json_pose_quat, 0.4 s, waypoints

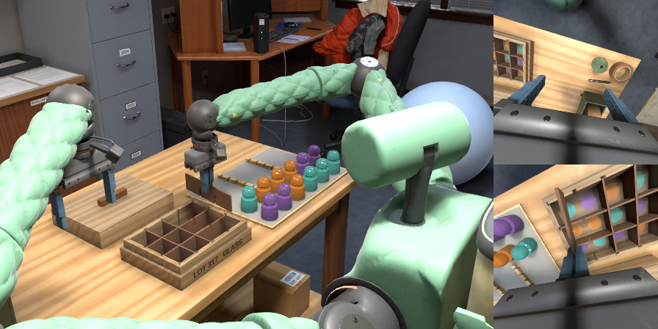R 688 -176 149, 0 0 -100, 17 99 0, 3. L 610 278 326, 0 0 -100, 0 100 0, 110. Base. Camera -214 875 883, 53 -73 -43, -81 -58 -2
{"right": {"position": [0.688, -0.176, 0.149], "rotation": [0.000, -0.086, -0.996, 0.002], "gripper": 0.003}, "left": {"position": [0.610, 0.278, 0.326], "rotation": [0.001, 0.000, -1.000, -0.001], "gripper": 0.110}, "base": [0.000, 0.000, 0.000]}

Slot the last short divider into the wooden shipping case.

{"right": {"position": [0.685, -0.142, 0.123], "rotation": [-0.001, -0.020, -1.000, -0.001], "gripper": 0.000}, "left": {"position": [0.610, 0.277, 0.326]}, "base": [0.000, 0.001, 0.000]}
